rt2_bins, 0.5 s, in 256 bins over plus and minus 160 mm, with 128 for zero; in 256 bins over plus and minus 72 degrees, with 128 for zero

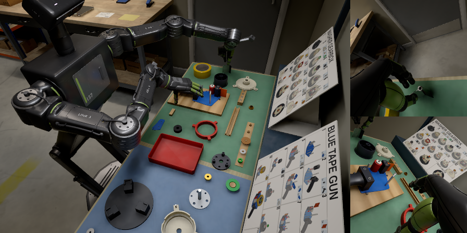R 405 215 129, 22 14 -97, 79 55 26, 96, tips 15 -12 123, 21 106 124, 4 106 125, -13 107 122, -28 104 102. L 482 647 76, 0 0 -100, 49 -87 0, 18, tips 15 -30 125, 24 -63 125, 6 -63 125, -10 -40 66, -22 -39 59. Base. Camera 713 -524 799, -33 63 -70, 92 40 -7

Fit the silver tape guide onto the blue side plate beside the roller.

0 128 128 128 128 128 128 0 128 128 128 128 128 128 128 128 128 128 128 128 128 128 128 126 128 108 128 128 129 208 128 128 128 128 128 128 128 128 128 128 128 128 128 128 128 128 128 128
